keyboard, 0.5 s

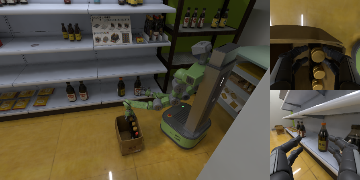R 84 1082 1434, -89 0 46, 46 0 89, 74, tips 18 -45 147, 18 45 147, -18 45 147, -18 -44 147. L -16 1244 1104, 14 99 4, 95 -14 28, 39, tips 18 28 146, 18 -27 147, -18 -27 146, -18 28 147. Base. Camera 1489, 2 60 80, 100 -3 0

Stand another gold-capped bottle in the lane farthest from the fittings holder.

R> x1 L> a2 r1 s1 k1 j3 x2 thumb 1 -1 0 index 0 2 0 middle 0 1 0 ring 0 -1 0
